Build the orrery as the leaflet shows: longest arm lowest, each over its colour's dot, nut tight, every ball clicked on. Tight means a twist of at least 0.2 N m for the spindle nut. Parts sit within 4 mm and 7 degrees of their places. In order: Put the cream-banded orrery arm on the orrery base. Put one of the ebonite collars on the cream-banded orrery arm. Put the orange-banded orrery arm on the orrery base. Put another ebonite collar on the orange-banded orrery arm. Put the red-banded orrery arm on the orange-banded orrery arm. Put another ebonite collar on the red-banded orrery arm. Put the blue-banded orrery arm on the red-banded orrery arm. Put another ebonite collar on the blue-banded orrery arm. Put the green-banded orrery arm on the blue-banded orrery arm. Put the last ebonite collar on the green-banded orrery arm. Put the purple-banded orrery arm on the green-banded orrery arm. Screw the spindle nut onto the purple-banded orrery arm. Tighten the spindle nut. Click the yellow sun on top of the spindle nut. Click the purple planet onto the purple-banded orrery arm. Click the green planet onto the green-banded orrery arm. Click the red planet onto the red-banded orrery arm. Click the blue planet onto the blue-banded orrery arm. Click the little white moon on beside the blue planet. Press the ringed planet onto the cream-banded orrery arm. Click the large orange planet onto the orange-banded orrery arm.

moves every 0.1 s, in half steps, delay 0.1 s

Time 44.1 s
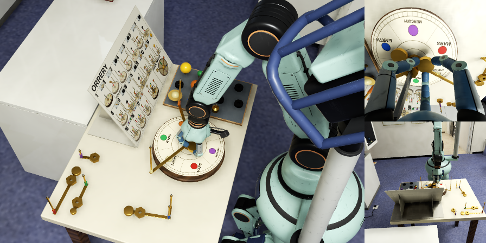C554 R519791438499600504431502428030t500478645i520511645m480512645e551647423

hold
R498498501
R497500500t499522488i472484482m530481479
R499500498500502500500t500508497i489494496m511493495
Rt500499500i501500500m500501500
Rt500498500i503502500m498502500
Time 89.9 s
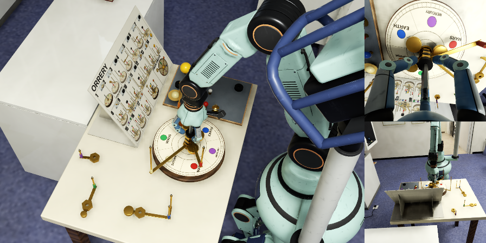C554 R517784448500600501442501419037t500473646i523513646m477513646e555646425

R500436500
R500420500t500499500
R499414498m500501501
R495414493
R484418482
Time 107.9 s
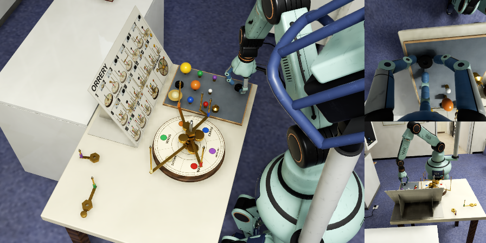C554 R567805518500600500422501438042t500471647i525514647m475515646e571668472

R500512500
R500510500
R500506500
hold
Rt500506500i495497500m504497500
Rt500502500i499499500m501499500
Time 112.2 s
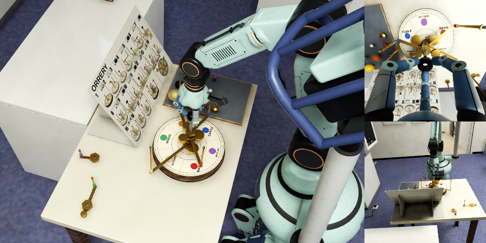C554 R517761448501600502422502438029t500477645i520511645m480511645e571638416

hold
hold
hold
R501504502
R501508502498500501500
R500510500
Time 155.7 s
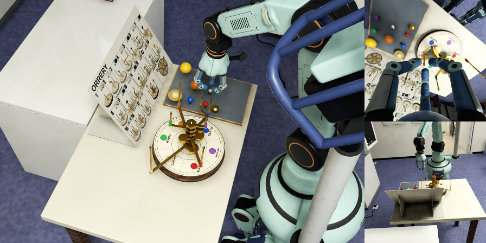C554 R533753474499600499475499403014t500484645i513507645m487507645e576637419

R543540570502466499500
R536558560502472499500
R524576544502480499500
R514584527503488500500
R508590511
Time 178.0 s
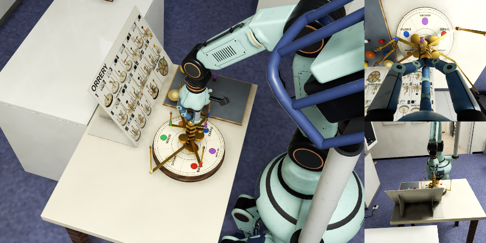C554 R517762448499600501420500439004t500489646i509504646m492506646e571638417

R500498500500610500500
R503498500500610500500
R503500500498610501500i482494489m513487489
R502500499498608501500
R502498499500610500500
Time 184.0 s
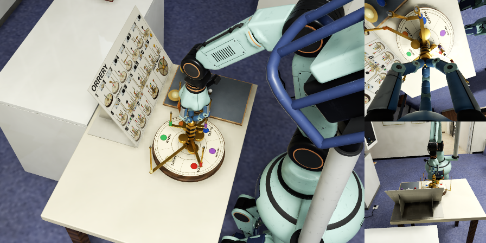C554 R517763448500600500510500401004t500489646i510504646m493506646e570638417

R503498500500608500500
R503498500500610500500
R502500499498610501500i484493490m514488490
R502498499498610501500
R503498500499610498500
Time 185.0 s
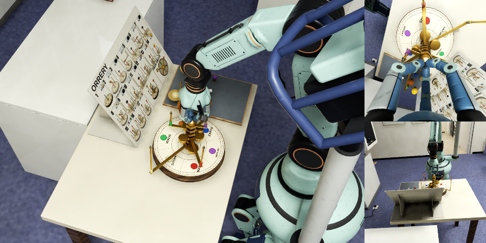C554 R517763448500600501407500536004t500490646i509505646m492506646e570638417

R502498499500610500500
R502498499500610500500
R502498499498610501500
R500498500498610501500i483493490m513486490
R500498500500608500500
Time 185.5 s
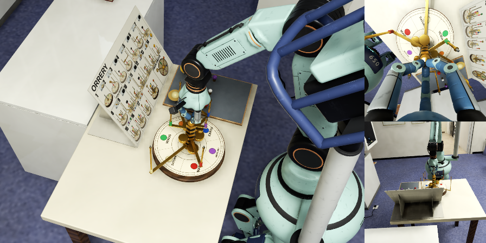C554 R517763448499600500483500599004t500490646i509505646m492506646e570638417

R500498500500610500500
R500498500500610500500
R500498500498610501500
R500498500498608501500
R500498500500610500500
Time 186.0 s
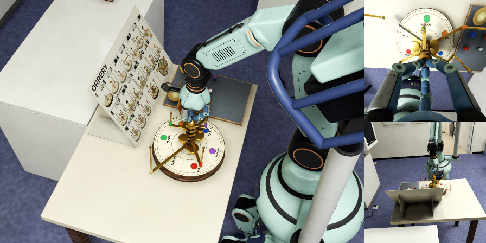C554 R517763448499600500575500566004t500489646i509505646m491505646e570638417

R500498500500610500500
R500498500500602500500t500510495i487495493m511490493
R500498500500570500500t500503499i496498498m504497498
R500498500500532500500t500499500i501500500m499500500
R500498500500506500500t500497500i503502500m497501500
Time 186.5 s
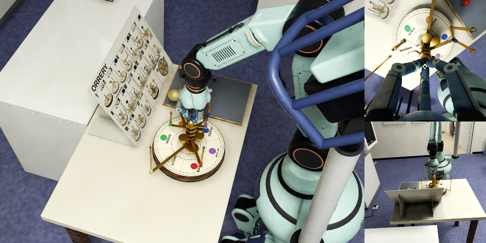C554 R517763448500600500599500489006t500489647i509505646m491506647e570638417

R500500500500486500500t500496499i503502499m497501499
R500502500500448500500
R500502500500412500500t500499500i502501500m498501500
R500500500500394500500
R500500500500392500500t500500501i501501501
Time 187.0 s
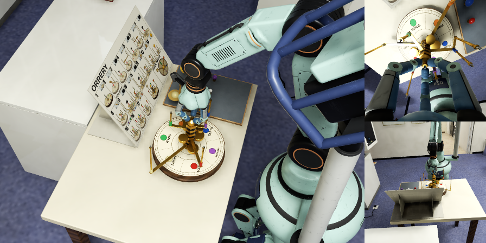C554 R517763448500600500594500534013t500485646i513507646m488507646e570638417

R500500500500392500500
R500500500500392500500t500499500
R500500500501392502500
R500500500501392502500
R500500500500392500500
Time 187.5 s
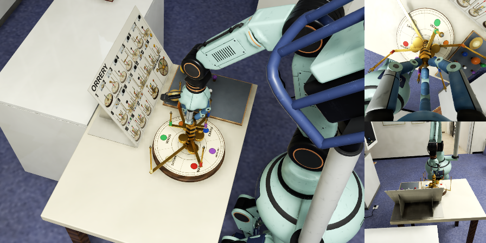C554 R517763448499600500521500598015t500484647i514508647m487508646e570638417

R500500500502392499500
R500500500502392499500
R502500499500392500500
R500500500500392500500
R500500500500392500500
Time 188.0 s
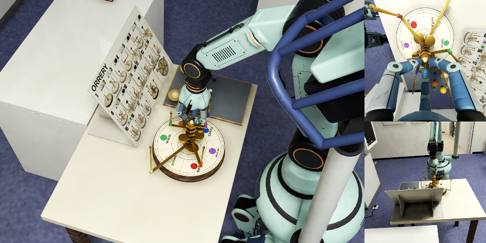C554 R517763448499600500428499570015t500484647i514508647m487508646e570638417

R500500500500392500500
R500500500500392500500
R500500500502390499500
R500500500502392499500
R500500500500392500500
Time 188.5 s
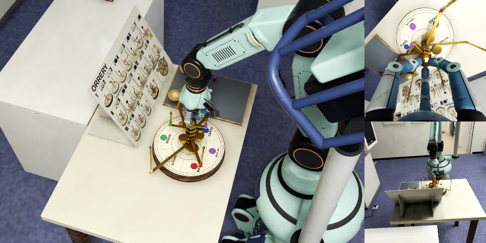C554 R517763448500600501403500475015t500484647i514508647m487508646e570638417

R500500500500392500500
R500500500500392500500
R500500500500398500500t500505500i496497500m504498500
R500500500501426502500
R500500500501458502500t500505500i495497500m504498500
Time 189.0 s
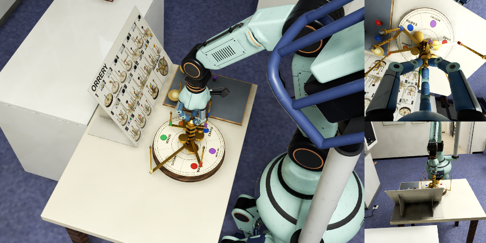C554 R517763448500600500465500406011t500486647i512507647m489507647e570638417

R500500500500482500500t500505500i495498500m500499500
Rt500502499i497499498m503498498
Rt500507496i491495494m510495494
Rt500509494i489493492m513493492
R500500500500502500500i489493493m513493493
R500498500500510500500i489493493
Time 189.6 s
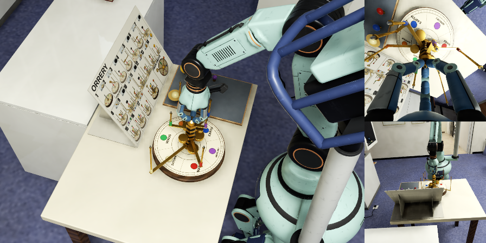C554 R517763448499600500477500403005t500490646i509505646m490506646e570638417

R500498500500526500500
R500498500500560500500
R500498500500592500500
R500500500500608500500t500510495i487495492m512491492
R500500500500610500500t500511494i484495491m513489491
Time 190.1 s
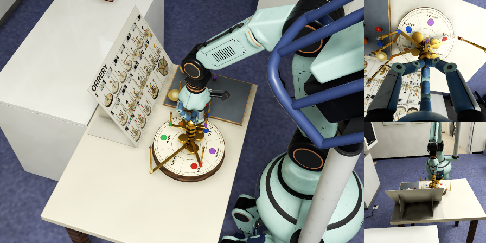C554 R517763448499600500439500421005t500490646i510503646m492507646e570638417

R500498500500610500500t500512494i482495490m514488490
R500498500500608500500t500513493i481495489m514487489
R500500500498610501500
R500498500498612501500
R500498500497610500500
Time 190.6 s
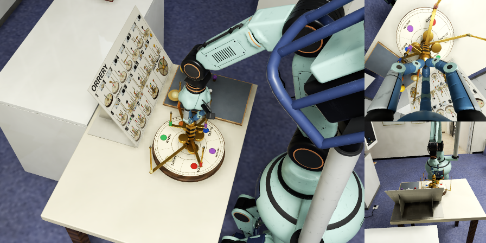C554 R517763448499600501401499511004t500490646i510503646m492507646e570638417

R500498500499610498500
R500498500500608500500
R500498500500610500500i481496489m513486489
R500498500500610500500
R500498500500608500500
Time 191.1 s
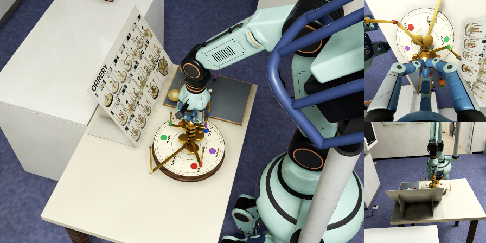C554 R517763448500600500459500591004t500490646i510503646m492507646e570638417

R500498500500610500500
R502498499500608500500
R502498499501598502500
R502498499501588502500
R500498500498582501500i480496489m513485489
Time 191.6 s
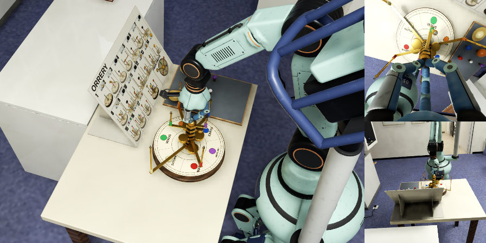C554 R517763448500600501553500585004t500490646i509504646m492506646e570638417

R500498500498580501500
R502498499500578500500t500511494i483498491m511486491
R502498499500580500500t500509495i485498492m510488492
R502498499499580498500t500511495i484497492m512488491
R502498499500574500500t500512493i482495490m514487489
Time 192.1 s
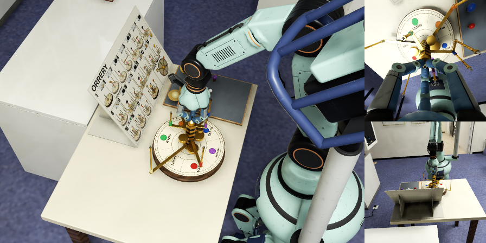C554 R517763448499600500597501526004t500490646i508505646m490505646e570638417

R499498498500546500500t500513493m515487489
R499498498500518500500t500514492i486491490m515488489
Ri492487493
Rt500515491i503488499m516494490
R501500502500500500500t500515492m515500493
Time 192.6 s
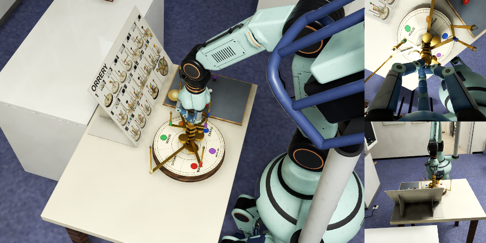C554 R516763448500600500599500489002t500490646i495507640m493496643e570638417

Rt500513493i498489496
hold
Rm516499492
Rt500511494i499492497m513499494
Rt500504498i506497502m505504499
Rt500495500i513501505m495507502
Rt500489500i520505505m488511502
Ri523505506m489510502
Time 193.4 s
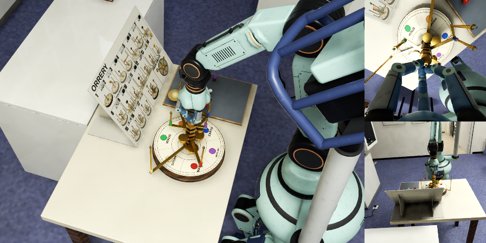C554 R517763447500600500599500489004t500489646i497508641m490498644e570638417

Ri522504505m494509501
Ri510500502m499505501
Ri502499501
Ri498498500
R500498500
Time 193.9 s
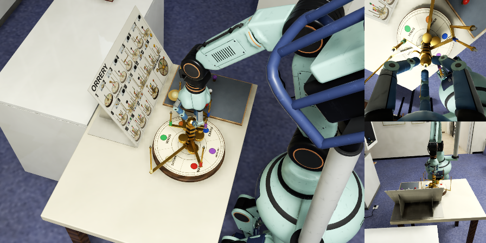C554 R517763448500600500599500489028t500479646i521512647m481510646e570638417

R501494502
R501492502i499500500
R501490502
hold
hold
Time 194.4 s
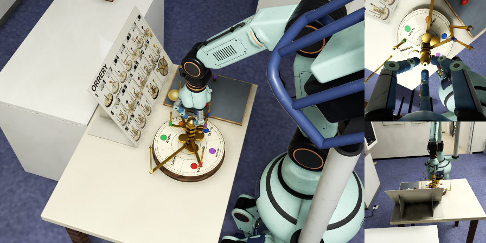C554 R517761448500600500599500489026t500479646i519511647m482510646e571638416

hold
R500508500500454500500
R497514500500410500500
R497510500500394500500
R500504500500392500500
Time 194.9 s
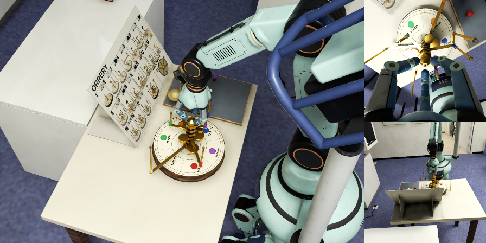C554 R517762448500600500598500522026t500479646i519511647m482510646e570638417

R500500500500392500500
R500500500500392500500
R500500500501392502500m500501500
R501500502501392502500
R501500502500392500500
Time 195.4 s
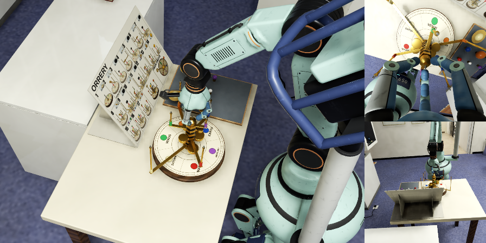C554 R516763448500600500533500594026t500479646i519511647m482510646e570638417

R500500500502394499500
R500500500500392500500
R500500500500400500500t500504500i495497500m504498500
R500502500500436500500
Rt500504500i495497500m504498500
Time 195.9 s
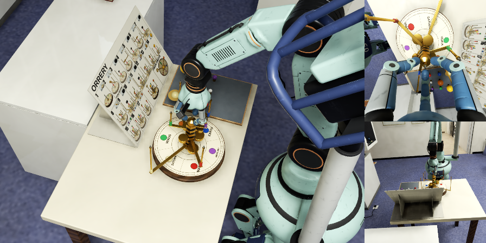C554 R517763448499600500439499579024t500480646i518510647m482510646e570638417

Rt500504500i495497499m504497500
Rt500504500i495497499m504497500
Rt500504500i495497500m504497500
Rt500504500m504498500
Rt500504500i501500500m505498500
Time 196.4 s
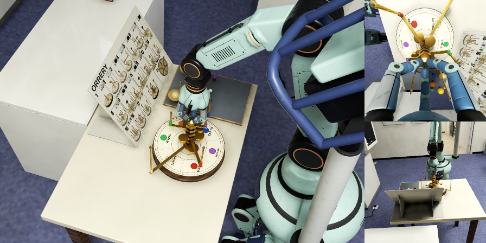C554 R517763448499600500432499573009t500487646i510506647m489506647e570638417

Rt500501500i498499499m502499499
Rt500504497i491495495m507496495
Rt500508495i486492492m512493492
Rm511493493
Ri488493493
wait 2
R502498499500510500500t500508496
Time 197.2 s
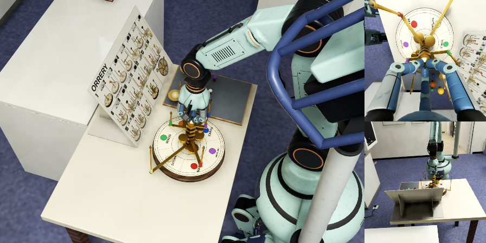C554 R516763448499600500432499573005t500489646i509505646m491505646e570638417

R502498499500526500500
R500498500500554500500
R500498500500580500500t500509496i486493492m512492493
R500498500500592500500t500510495i485493491m513491491
R500498500500592500500t500511494i483493490m514489490
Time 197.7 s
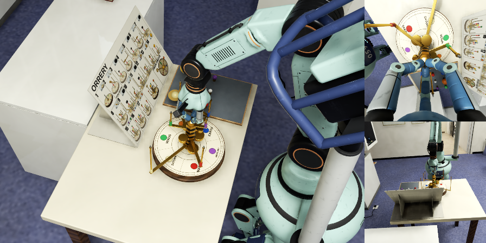C554 R517763448499600501464499593005t500489646i509503646m492506646e570638417

R502498499500594500500t500512493i482493489m514487489
R502498499498594501500i481494489
R500498500498588501500i481495489m513486489
R500500500500584500500t500511494i481496489m513485489
R502500499500580500500
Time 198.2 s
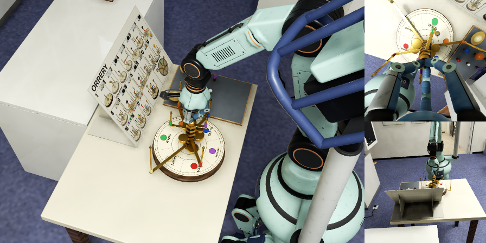C554 R517763448499600500547500588004t500490645i509502646m493508646e570638417

R502498499500580500500i480497489m513484489
R500498497500580500500
R499498498498580501500i480498489m512483489
R499498498498580501500
R499498498500574500500
